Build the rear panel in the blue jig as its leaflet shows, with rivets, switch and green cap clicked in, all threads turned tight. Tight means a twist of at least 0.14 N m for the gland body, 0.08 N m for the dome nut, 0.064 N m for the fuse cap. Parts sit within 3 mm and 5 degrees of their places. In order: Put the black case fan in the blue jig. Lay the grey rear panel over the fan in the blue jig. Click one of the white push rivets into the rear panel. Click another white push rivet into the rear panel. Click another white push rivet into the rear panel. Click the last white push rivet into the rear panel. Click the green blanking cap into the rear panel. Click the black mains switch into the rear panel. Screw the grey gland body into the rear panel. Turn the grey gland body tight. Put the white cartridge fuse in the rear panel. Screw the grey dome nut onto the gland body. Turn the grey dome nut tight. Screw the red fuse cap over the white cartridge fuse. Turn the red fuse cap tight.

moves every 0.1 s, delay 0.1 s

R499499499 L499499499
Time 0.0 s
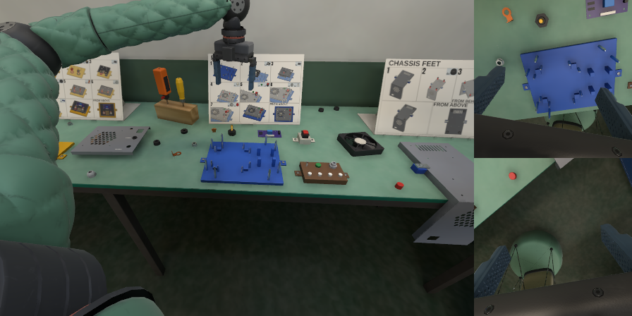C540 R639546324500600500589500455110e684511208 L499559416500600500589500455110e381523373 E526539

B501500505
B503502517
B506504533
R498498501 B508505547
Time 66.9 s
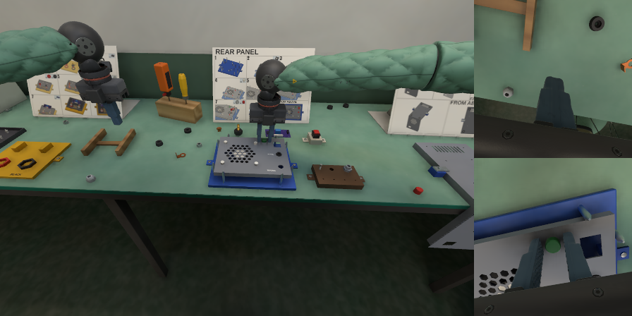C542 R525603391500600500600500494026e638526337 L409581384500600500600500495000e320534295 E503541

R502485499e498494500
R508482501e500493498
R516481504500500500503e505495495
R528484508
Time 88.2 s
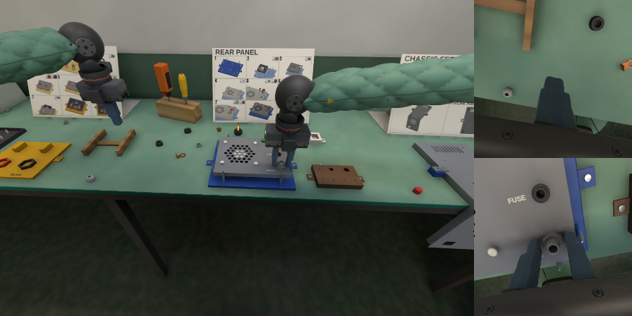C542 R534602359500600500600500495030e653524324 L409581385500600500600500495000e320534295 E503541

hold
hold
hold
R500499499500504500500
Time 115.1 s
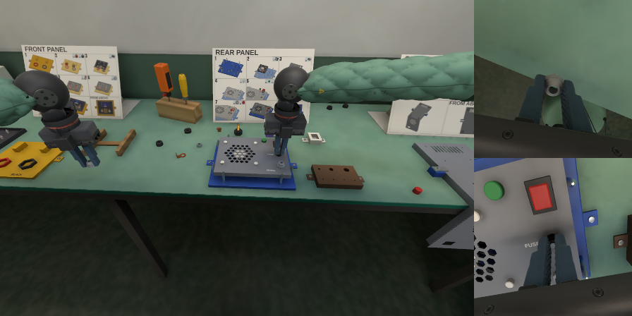C542 R535601373500600500600500495015e651526327 L397597357500600500599500515021e309546267 E503541

L553496500500502500500
L554498500500503499500e519484549
L553498499500503499500e522483549
L553498499500502500500e524483550
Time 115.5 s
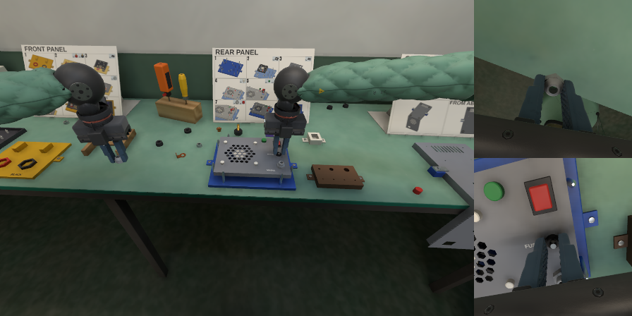C542 R535601373500600500600500495015e651526327 L419595357500600500599500512021e315540286 E503541

R500498498 L552498500500502500500e527485550
R500492498 L553498500500502499500e531487550
R502485499 L554498500500502499500e536486551
R511482496 L554498500500503500500
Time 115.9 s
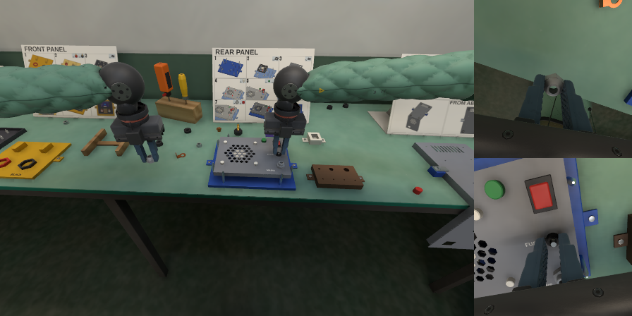C542 R535600373500600500600500495015e651525327 L442595357500600500600500509021e327533307 E503541

R522482493500500500519 L553498500500503500500
R536487489e525501475 L553498499
R546493486e533504466 L552498499501502499500
R551496484e536509461 L552498500501503499500
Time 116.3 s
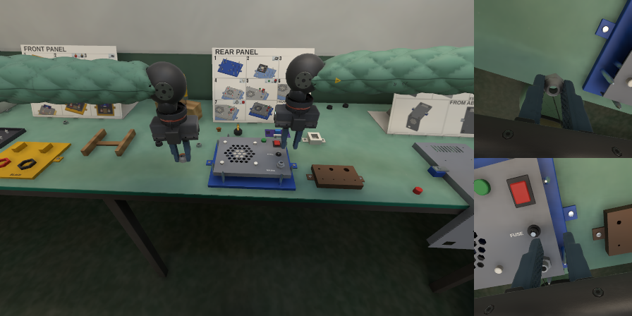C542 R544594370500600500600500495034e658524318 L465595357499600499600501505021e344527327 E503541

R552498484e535512459 L552499500500503500500
R552499484e533512457 L552499500500502500500
R553499484e531513455 L553499500500502500500
R553499484e529515454 L553499500500502499500
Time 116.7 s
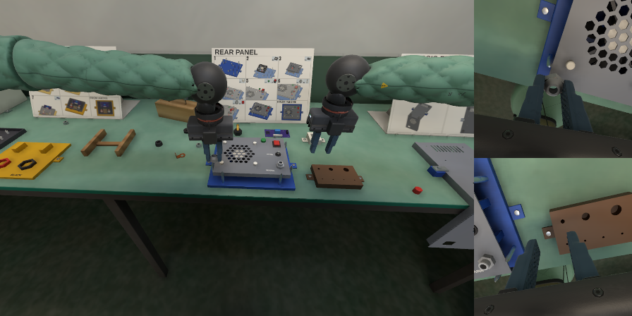C542 R566593364499600500600501495034e673527299 L487595358499600500600501501021e363523343 E503541

R552499484e526516454 L552499500500502499500
R552498484e524517453 L552498500500503499500
R551498484e520515454 L550498500
R552498484 L550498501501502500500
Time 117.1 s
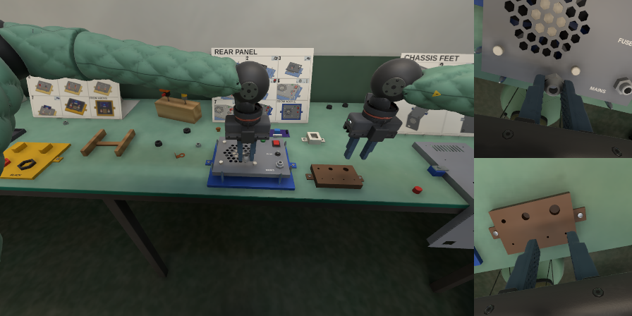C542 R588593357499600500600501495034e685534277 L510595358500600499600500498021e385521356 E503541

R551498484 L548499501501502500500e552501518
R551498484 L538503500500502499500e541503513
R550500485500501499500 L524506499500501499500
R546505486 L510504499
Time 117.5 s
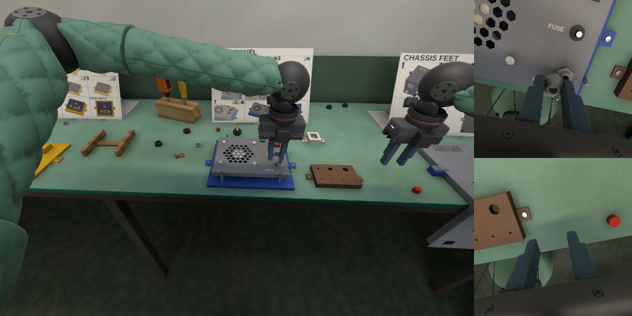C542 R613594350499600500600501495034e693543249 L531596359500600500600500495021e407521363 E503541

R542511487
R533519489
R524525492
R514526495
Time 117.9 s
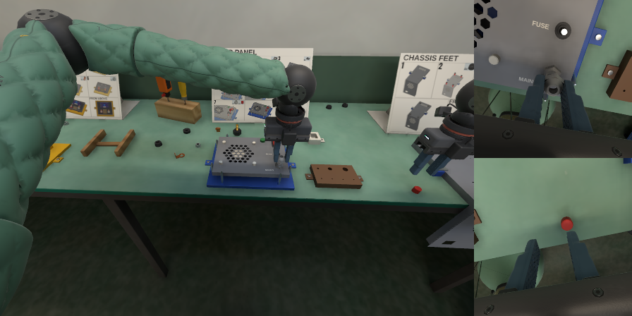C542 R629599345500600500600500494034e695549238 L533596359500600500600500495021e408521364 E503541

R507522497500500500500
R502511499
hold
hold
